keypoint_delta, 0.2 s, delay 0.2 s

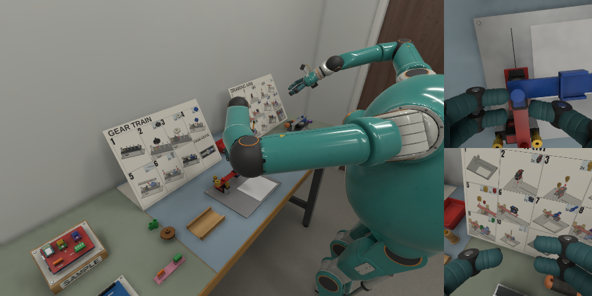R 341 353 1148, -73 63 27, 33 -1 94, 30, tips 0 -24 129, 12 23 131, -12 23 131. L 52 506 725, 1 100 -1, 64 -1 -77, 19, tips 0 19 129, 12 -17 131, -12 -18 131. Base. Camera 589, -1 51 86, 100 2 0

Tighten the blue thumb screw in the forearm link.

R500500500t500499500i500500500m500500500 L506500500494500508507500493t500495500i500505500m500505500
